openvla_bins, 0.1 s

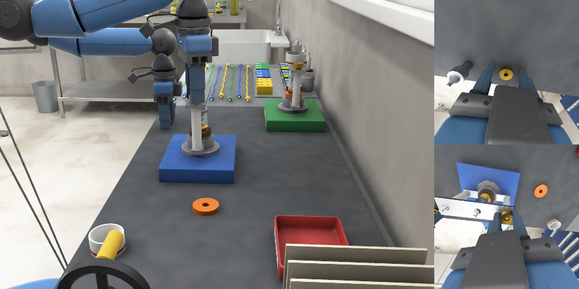R -44 -102 859, 1 92 39, 26 37 -89, 27. L -144 -67 1217, 1 92 39, -7 39 -92, 57. Base. Camera 1288, -1 -92 -39

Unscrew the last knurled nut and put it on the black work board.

128 128 128 128 86 110 46 128 128 128 128 128 128 154 128 128 128
